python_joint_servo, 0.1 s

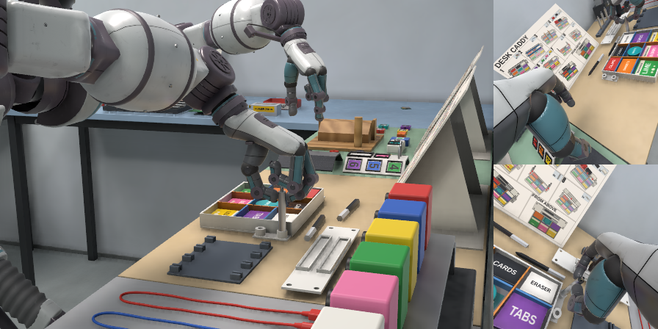R joints 148 42 -111 123 58 -72 90, 717 -76 70, 7 0 -100, 100 -1 7, 2, tips 23 41 134, 29 72 136, 9 56 78. L joints -18 96 68 117 101 -64 -3, 634 391 154, 0 0 -100, -81 59 0, 50, tips 21 -10 153, 21 -106 155, 9 -54 93. Torso joints 292. Base. Camera 1042 -1148 406, -33 91 -23, 94 34 -2
right.servo_j([2.582, 0.730, -1.942, 2.147, 1.015, -1.252, 1.568])
right.gripper.move(0.002)
right.move_thumb(0.023, 0.041, 0.134)
right.move_index(0.029, 0.072, 0.136)
right.move_middle(0.009, 0.056, 0.078)
left.servo_j([-0.319, 1.673, 1.188, 2.047, 1.767, -1.112, -0.049])
left.gripper.move(0.050)
left.move_thumb(0.021, -0.010, 0.153)
left.move_index(0.021, -0.106, 0.155)
left.move_middle(0.009, -0.054, 0.093)
torso.move(0.292)
base.move(0.000, 0.000, 0.000)

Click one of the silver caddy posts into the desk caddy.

right.servo_j([2.582, 0.730, -1.942, 2.147, 1.016, -1.252, 1.568])
right.gripper.move(0.005)
right.move_thumb(0.023, 0.038, 0.133)
right.move_index(0.029, 0.075, 0.135)
left.move_thumb(0.022, -0.009, 0.153)
